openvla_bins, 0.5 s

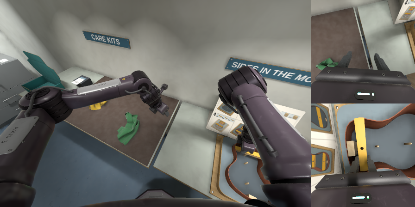R 512 272 656, 23 74 64, -44 66 -61, 23. L 39 43 653, 31 38 87, 71 52 -48, 70. Base. Camera 1562, 0 -68 -73

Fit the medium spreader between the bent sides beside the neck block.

128 144 145 129 127 128 1 128 128 128 128 128 128 162 128 128 128
